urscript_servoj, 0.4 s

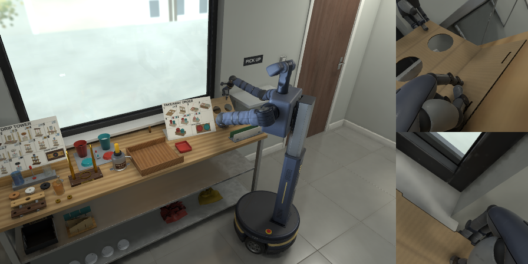R joints 54 36 -25 60 28 -81 30, 673 -456 963, -12 7 -99, 84 -52 -14, 9, tips 15 31 125, 21 56 126, 4 53 125, -13 55 122, -27 63 109. L joints 70 -4 -121 56 52 6 41, 532 -210 804, 7 -39 -92, -38 84 -39, 0, tips 33 -78 95, 29 -110 122, 6 -40 64, -10 -37 59, -22 -38 54. Torso joints 739. Base. Camera -380 1742 2041, 45 -73 -51, -85 -53 1
servoj([0.9476, 0.6357, -0.4285, 1.0475, 0.4925, -1.4210, 0.5275]) # right
rq_move(232) # right
set_thumb([0.015, 0.031, 0.125]) # right
set_index([0.021, 0.056, 0.126]) # right
set_middle([0.004, 0.053, 0.125]) # right
set_ring([-0.013, 0.055, 0.122]) # right
set_little([-0.027, 0.063, 0.109]) # right
servoj([1.2276, -0.0753, -2.1180, 0.9822, 0.8990, 0.1093, 0.7158]) # left
rq_move(255) # left
set_thumb([0.033, -0.078, 0.095]) # left
set_index([0.029, -0.110, 0.122]) # left
set_middle([0.006, -0.040, 0.064]) # left
set_ring([-0.010, -0.037, 0.059]) # left
set_little([-0.022, -0.038, 0.054]) # left
set_torso([0.739])
set_base([0.000, 0.000, 0.0000])

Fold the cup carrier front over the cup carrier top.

servoj([0.9516, 0.6320, -0.4304, 1.0354, 0.4907, -1.4153, 0.5245]) # right
rq_move(255) # right
set_thumb([0.021, 0.079, 0.099]) # right
set_index([0.019, 0.034, 0.114]) # right
set_middle([0.005, 0.042, 0.118]) # right
set_ring([-0.011, 0.044, 0.118]) # right
set_little([-0.027, 0.059, 0.109]) # right
servoj([1.2382, -0.0986, -2.1610, 0.9622, 0.9089, 0.1077, 0.7452]) # left
set_thumb([0.032, -0.076, 0.096]) # left
set_index([0.027, -0.100, 0.124]) # left
set_ring([-0.010, -0.038, 0.058]) # left
